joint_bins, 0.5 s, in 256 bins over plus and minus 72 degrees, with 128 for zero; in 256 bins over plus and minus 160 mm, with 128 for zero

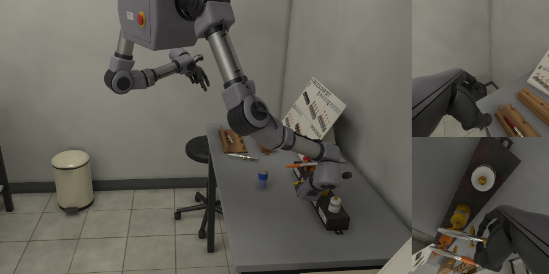R joints -6 36 66 93 -66 86, 357 -395 97, 51 85 -11, -16 -3 -99, 4, tips 14 31 108, 22 55 110, 5 45 62, -12 43 56, -28 40 50. L joints -23 1 124 -14 -58 63, 388 301 253, 36 -30 -88, -64 -77 0, 28, tips 15 -17 125, 23 -76 126, 5 -43 74, -11 -40 66, -27 -38 59. Torso joints 718. Base. Camera -632 -1209 826, 51 75 -42, 83 -56 1

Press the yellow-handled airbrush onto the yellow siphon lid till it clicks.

128 128 128 128 128 128 41 129 124 128 129 138 128 128 126 136 128 127 134 128 126 134 128 128 128 128 128 128 74 128 128 128 128 128 128 128 128 128 128 128 128 128 128 128 128 128 128 128
